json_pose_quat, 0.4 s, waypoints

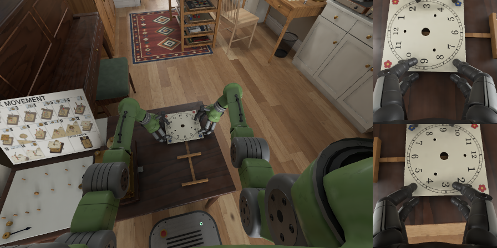R 563 -195 25, 1 52 -86, 100 -2 0, 69, tips 18 -43 146, 18 43 147, -18 43 147, -18 -43 147. L 568 -8 25, -1 -52 -86, -100 2 0, 69, tips 18 43 147, 18 -43 147, -18 -43 147, -18 42 146. Base. Camera 104 -16 749, 55 -12 -82, -21 -98 0
{"right": {"position": [0.563, -0.195, 0.025], "rotation": [0.188, -0.689, -0.673, -0.192], "gripper": 0.069, "thumb": [0.018, -0.043, 0.146], "index": [0.018, 0.043, 0.147], "middle": [-0.018, 0.043, 0.147], "ring": [-0.018, -0.043, 0.147]}, "left": {"position": [0.568, -0.008, 0.025], "rotation": [0.191, 0.673, -0.690, 0.189], "gripper": 0.069, "thumb": [0.018, 0.043, 0.147], "index": [0.018, -0.043, 0.147], "middle": [-0.018, -0.043, 0.147], "ring": [-0.018, 0.042, 0.146]}, "base": [0.000, 0.000, 0.000]}

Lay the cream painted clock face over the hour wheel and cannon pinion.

{"right": {"position": [0.563, -0.191, 0.024], "rotation": [0.185, -0.690, -0.674, -0.188], "ring": [-0.018, -0.044, 0.147]}, "left": {"position": [0.568, -0.012, 0.023], "rotation": [0.192, 0.673, -0.689, 0.188], "index": [0.018, -0.042, 0.147]}}
